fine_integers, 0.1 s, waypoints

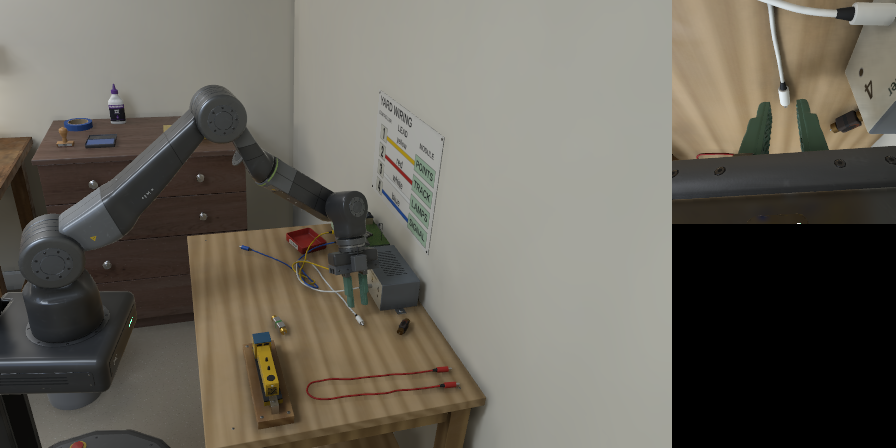R 700 65 49, 12 -39 -91, 95 30 -1, 24. Base. Camera 533 -1015 815, 9 88 -46, 100 -8 4
70025,6485,4855,16470,22445,-3582,2372,0,0,0

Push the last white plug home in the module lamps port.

70446,5381,2017,16433,22472,-3573,2372,-11,-16,0
